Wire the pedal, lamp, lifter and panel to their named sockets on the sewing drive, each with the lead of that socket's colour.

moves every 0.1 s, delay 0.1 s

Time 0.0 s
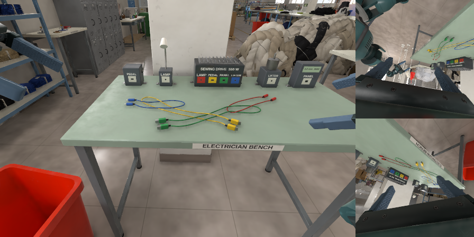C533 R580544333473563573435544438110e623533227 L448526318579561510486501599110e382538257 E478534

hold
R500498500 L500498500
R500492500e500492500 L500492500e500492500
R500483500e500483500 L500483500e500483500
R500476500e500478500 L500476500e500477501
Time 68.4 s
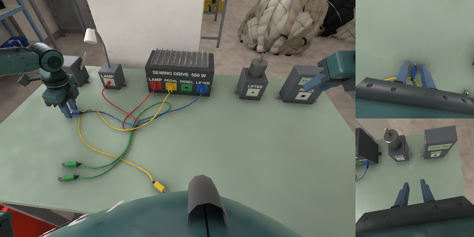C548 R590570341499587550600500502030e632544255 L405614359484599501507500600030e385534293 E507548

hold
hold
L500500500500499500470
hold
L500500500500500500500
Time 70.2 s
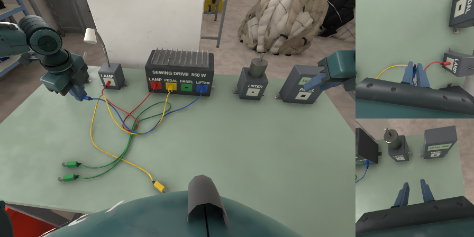C548 R590570341499587550600500502030e632544255 L428592357493597525538480590011e382527288 E507548

R498500500500500501500 L547487495508516495500e505494505
R488498499500499505500 L547489494508516495500
R476496497499498509500 L548489493508515495500
R464495496499496513500 L548490493508515494500
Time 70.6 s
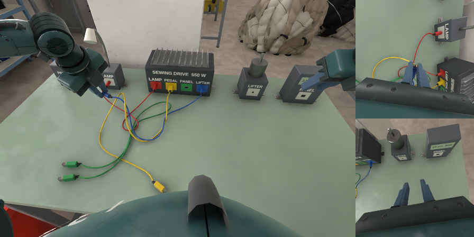C548 R585569340493586550600507503030e631545256 L448587354506593536555467576011e384525290 E507548

R456494495499495516500 L548491493508516494500
R453493495498495517500 L549491493507516493500e510496511
R452493494498495518500 L549491493506516493500e513494513
R452495495498495518500 L549492492506516493500e514497514
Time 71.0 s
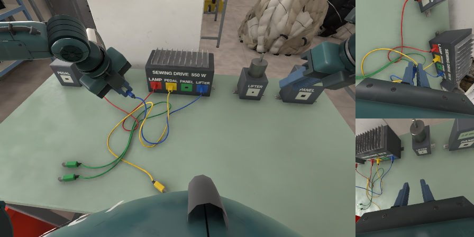C548 R565566338469583547595530510030e630547260 L469583351524588542567454558011e388524295 E507548

R452495495497495518500 L550492492506516492500e513500514
R452496495497495518500 L549492492505516491500e515499514
R453497495497495517500 L549493491505516491500
R453499496497495517500 L549493491505515491500
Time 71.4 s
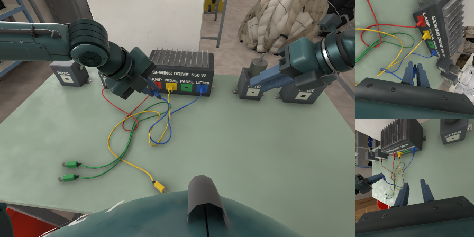C548 R545565336446574540583554514030e626551266 L489580348544580541572442538011e395523302 E507548

R453502497496495517500 L549493491504515491500
R457506498497496514500e487514515 L544493492503514492500
R462508500498498510500e488511514 L538494492502512493500
R471509501499499505500 L529495493502509494500
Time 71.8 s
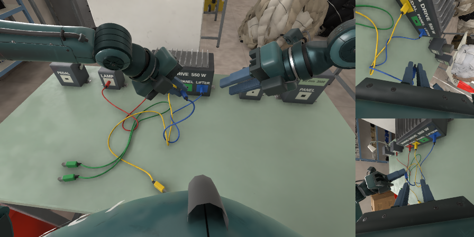C548 R527567336430563534570570516030e621557273 L508577344560573534571432520011e403525308 E507548

R481510501 L521497496501507496500
R491506501 L511499498
hold
hold
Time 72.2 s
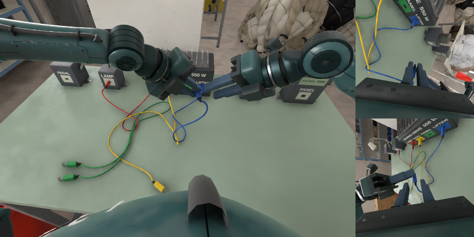C548 R522569336429562534569571516030e618559275 L514576343564570531569430515011e406526310 E507548

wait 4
R501500501
hold
hold
hold
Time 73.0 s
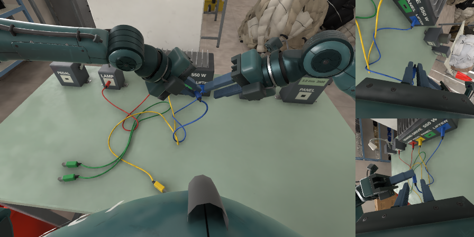C548 R522569337429562534569571516030e618559275 L514576343564570531569430515011e406526310 E507548

R493505500
R487510501
R485512502500501501500
R488511502
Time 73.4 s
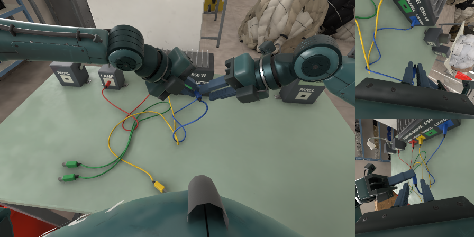C548 R518573337429562534569571515030e616561277 L514576343564570531569430515011e406526310 E507548

R492508501
R495505502
hold
hold
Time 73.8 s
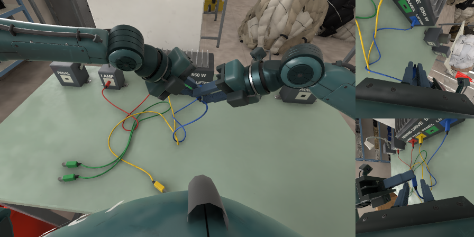C548 R515575338429561534569571515030e614563279 L514576343564570531569430515011e406526310 E507548

hold
R500500500500500500470
hold
hold
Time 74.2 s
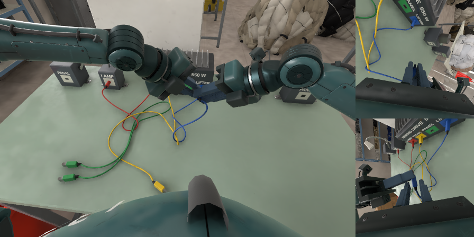C548 R515575338429561534569571515015e614563279 L514576343564570531569430515011e406526310 E507548

hold
hold
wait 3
L501500500501500500519
hold
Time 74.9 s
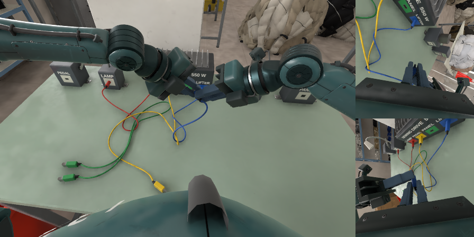C548 R515575338429561534569571515012e614562279 L514576343564570531569430515011e406526310 E507548

L500500500
hold
hold
hold
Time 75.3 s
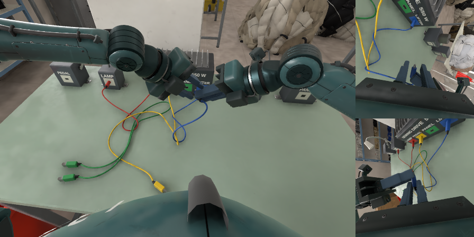C548 R515575338429561534569571515012e614563279 L514576343564570531569430515030e406526310 E507548

L496496499
L489489496e490492492
R506502501501501498500 L477480493500501501500
R517506503501502496500 L465475492501502505500
R528510506501503493500 L457477495503504510500
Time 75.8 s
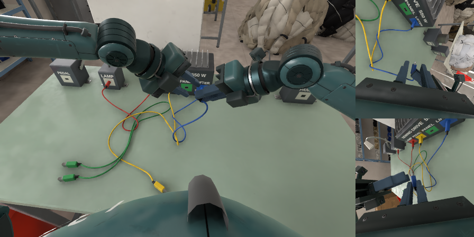C548 R517576338430562535570570515012e616562277 L507571341564571531570430514030e398522304 E507548

R536511510502505488500 L454483500505506514500
R540509513503507484500 L454491505505507516500e481494480
R541508515502508483500 L453497509506507517500e484495482
R541507515502507483500 L453501512506506517500e486498484
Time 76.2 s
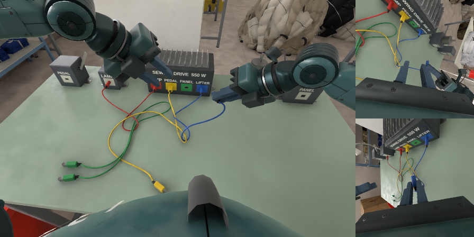C548 R532580342446572542582556511012e620558274 L488564342551580531583445503030e389520295 E507548

R541506515502507483500 L453503514507506517500e487501485
R541506516501508482500 L454504516507506516500e488503486
R540505517500508482500 L454506517508506516500e489504487
R539504518500507483500 L455507517508507516500e490505488
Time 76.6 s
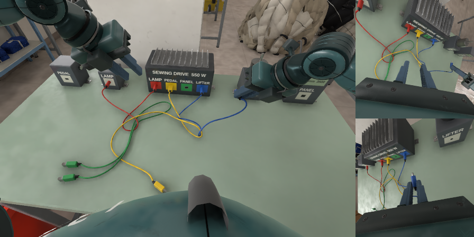C548 R550582349470582548594533502012e621553274 L468565348535587536594466491030e384521289 E507548

R539504518500507483500 L456507518508507516500e490505488
R536504518499507484500 L459507518508506515500e492506490
R530502519499506485500 L463507517508505513500e492506490
R523501519499505489500 L469506514507504511500
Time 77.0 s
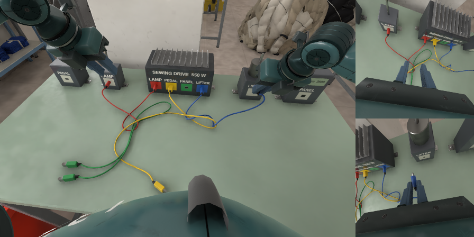C548 R565584356495587549599510492012e619550277 L450568355520588544597489478030e380524284 E507548

R515501517500503493500 L477505511505503508500
R509500512 L486503507503502505500
R504500506
hold
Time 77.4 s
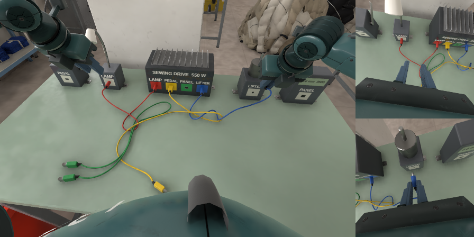C548 R571585362505587548599501489012e617550280 L442570359513587548596500474030e379525282 E507548

hold
hold
hold
R499509501
R499518503
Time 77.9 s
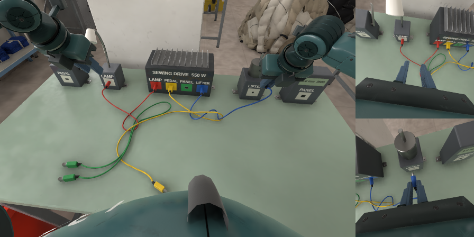C548 R571586363504587548599501489012e617550280 L442570359513587548597500474030e379525282 E507548

R499526504
R499529505500501500500
R499531507
R500529508
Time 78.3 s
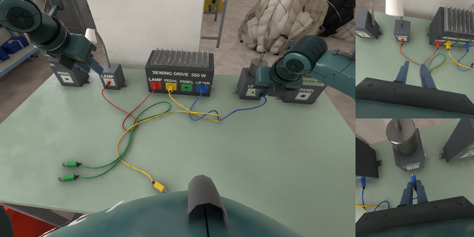C548 R571598365505587548599501488012e615555280 L442570359513587548597500474030e379525282 E507548

R501523509e495505504
R501516509e495503505
R500508508
R500504506
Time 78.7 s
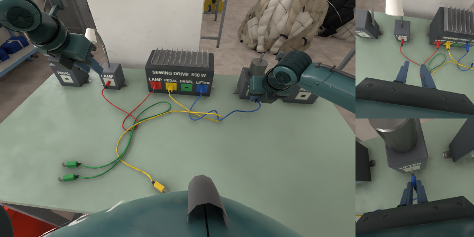C548 R571605368505587548599501488012e613557282 L442570359513587548597500474030e379525282 E507548

R500501504
hold
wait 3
R502499501
R503499502
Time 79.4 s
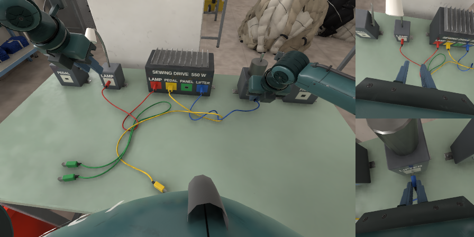C548 R571605369505587548599501488012e613557282 L442570359513587548597500474030e379525282 E507548

R502499504
R501500506
R500499507
R502499508
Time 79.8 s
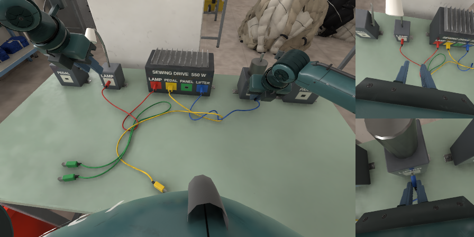C548 R572605371505588548599501488012e612557283 L442570359513587548597500474030e379525282 E507548

R502499510
R502499511
R502498513
R503498516
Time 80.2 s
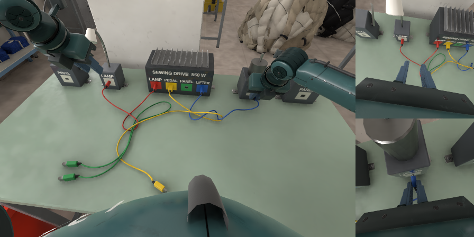C548 R572605372505589546599501488012e611557285 L442570359513586549597500474030e379525283 E507548

R503498517
R503499516
L500501502
hold
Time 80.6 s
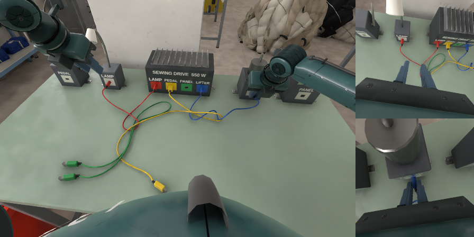C547 R572605374505589545599501488012e609557287 L442570359513586549597500474030e379525283 E507548

hold
R502499508
R501499504
R501499501
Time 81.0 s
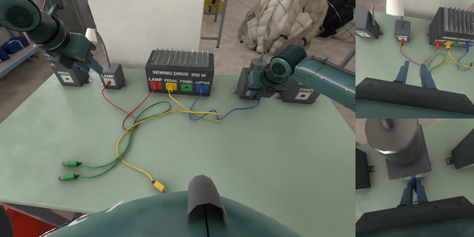C548 R572605374505588546599501488012e610557285 L442570359513587548597500474030e379525282 E507548

R500499499
R500499499
hold
hold
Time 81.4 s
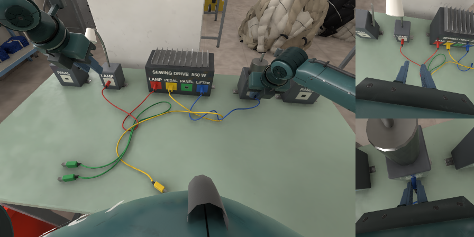C548 R572605373505587548599501488012e611557284 L442570359513587548597500474030e379525282 E507548

R500499499500500500519
hold
hold
hold
hold
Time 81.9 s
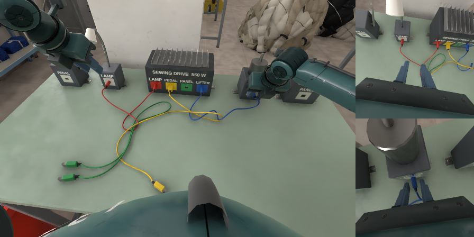C548 R572605373505587548599501488031e611557284 L442570359513587548597500474030e379525282 E507548

hold
R500494497 L498503494500501500500
R500482494 L494509484499503500500
R501469486500499499500 L491514475497509501500
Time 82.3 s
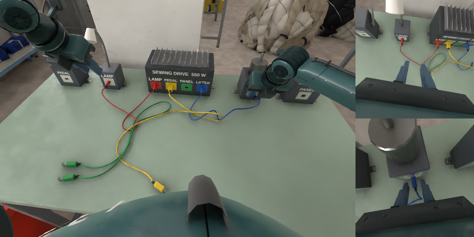C548 R572602372505587548599501488031e612556283 L441571356514587548596500472030e377526279 E507548

R503461476500498499500e517482487 L489516470493517503500
R507460469500497500500e522481480 L489517467491523504500
R512463465500496500500e524482475 L490518466491525505500
R517466463500495500500 L489519467492526506500
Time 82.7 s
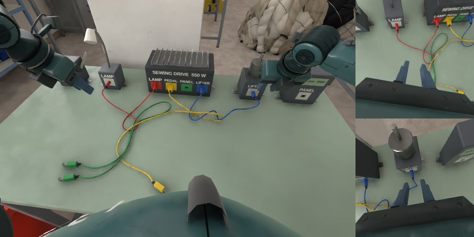C548 R575585360503587549600501492031e620549276 L436579343521592533584500445030e372532271 E507548

R522469463500495500500 L488520468492526507500
R525473465500495500500 L488520468492525508500
R525478469500495499500 L488520468493525509500
R522483476500496499500 L487520469494525509500
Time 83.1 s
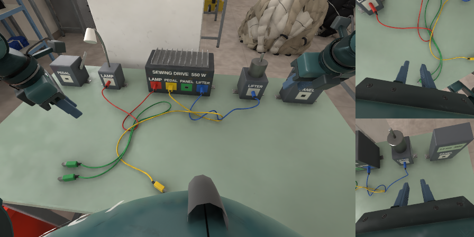C548 R585573346500587550600500499031e629544261 L431587329520597514558500418030e370535265 E507548

R517488484 L487521470495525510500
R511493490499499500500 L487523472496525510500
L487524474497525510500
R501500499 L488524476498523510500
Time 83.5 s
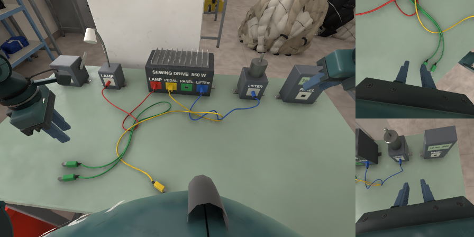C548 R589570341499587550600500502031e632542255 L426596317509600503525501403030e369538261 E507548

R500501500500500500500 L490525479498520509500
L493523485499514506500
L496520491500506503500
L498514496
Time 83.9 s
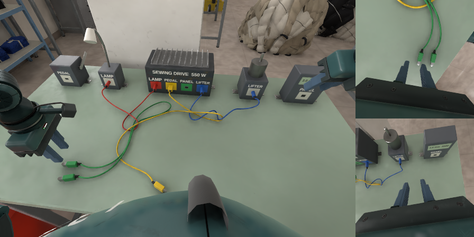C548 R590570341499587550600500502031e632542255 L423606310500600500504500400030e369539258 E507548

hold
L500501500
hold
hold
L501506496
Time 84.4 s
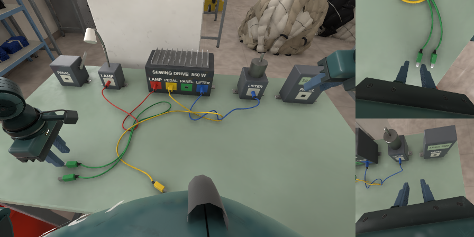C548 R590570341499587550600500502031e632542255 L422607310500600501504501400030e369539258 E507548

L503511493
L503514494
L501513498500499500500
L500510500
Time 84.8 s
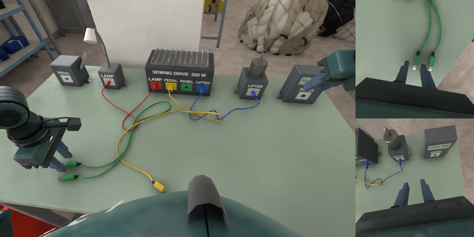C548 R590570341499587550600500502031e632542255 L423612308500600500504500400030e369540258 E507548

L500507500
hold
hold
hold
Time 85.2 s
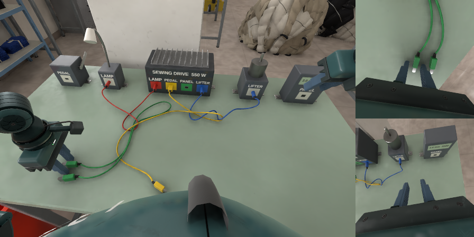C548 R590570341499587550600500502031e632542255 L423614308500600500505500400030e369540259 E507548

hold
L500500500500500500470
hold
hold
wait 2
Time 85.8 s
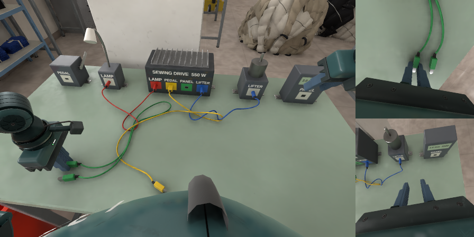C548 R590570341499587550600500502031e632542255 L423614308500600500505500400011e369540259 E507548

hold
L499498500
L493491498
L485482496
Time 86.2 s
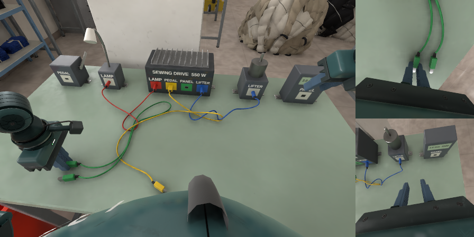C548 R590570341499587550600500502031e632542255 L422613307500600500505500400011e368540257 E507548

R500499500 L473478493500500502500
L462478491500499504500e499511462
L455480490499499505500e500513461
L453482491499499505500e502513465
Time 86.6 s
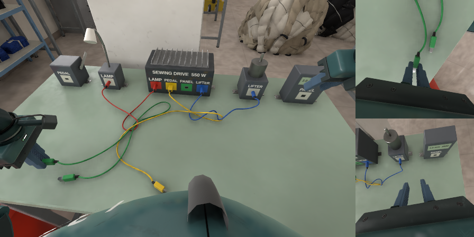C548 R590570341499587550600500502031e632542255 L408604304496600500506500400011e368544242 E507548

L453483491499499506500e503512469
L453482492500499506500
L453481493500498505500
L453482493499498505500
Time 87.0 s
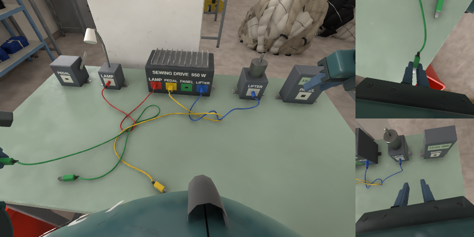C548 R590570341499587550600500502031e632542255 L388596301489599500508501400011e369548230 E507548

L453482493499499505500
L453481493499499506500
L454480494500499506500e501489490
L454479495500499505500e500485494
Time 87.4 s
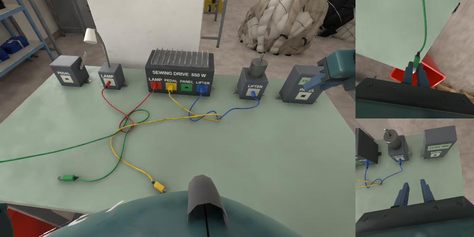C548 R590570341499587550600500502031e632542255 L368588298482598498509500400011e370546225 E507548

L454479495500499505500e500485497
L454479495499498506500e500489497
L454478495499499506500
L455478496500499505500
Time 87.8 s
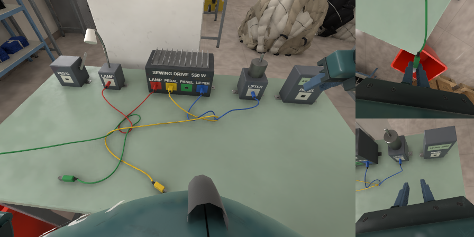C548 R590571341499587550600500502031e632543255 L349580296475597497511500401011e370542224 E507548

R500501500 L455477497500499505500
L455477497499499505500
L455477497499499506500
L457476497500498506500e497498513
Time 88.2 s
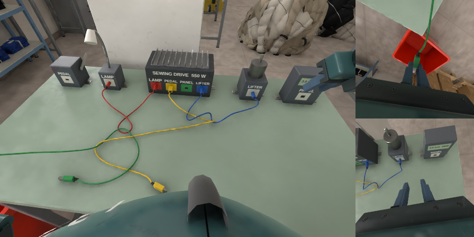C548 R590571341499587550600500502031e632543255 L330570295469595496512500401011e369540228 E507548

L460478497500498505500e497500516
L466481498500499504500e496499516
L474485499499500503500e498497513
L482489499499500503500e499497510
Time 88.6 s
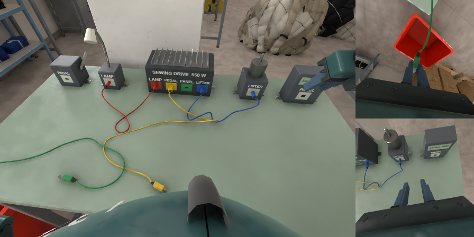C548 R590570341499587550600500502031e632542255 L316561294465593495514500401011e368538235 E507548

L491494500e499499505
Le500500502
L500500500
hold
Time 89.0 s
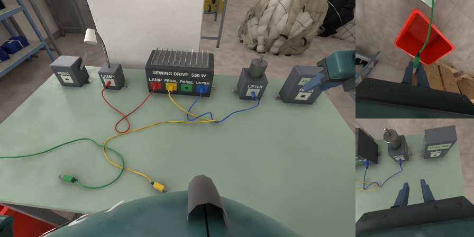C548 R590570341499587550600500502031e632542255 L313560294463593495514500401011e368538236 E507548

L502500501
L513500506501500500500
L526499513501501499500
L539498519503505499500
